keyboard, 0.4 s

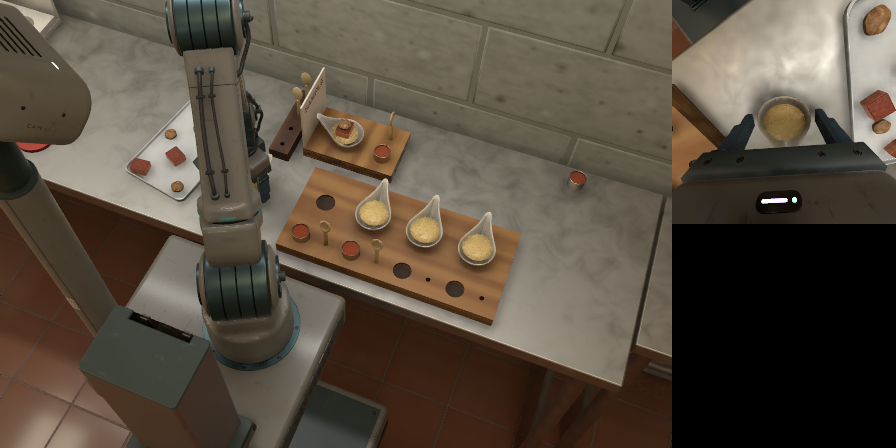R -197 1250 889, 0 100 1, -70 -1 71, 88. Base. Camera 1279, -1 85 53, 100 1 0

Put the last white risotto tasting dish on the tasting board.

> f5
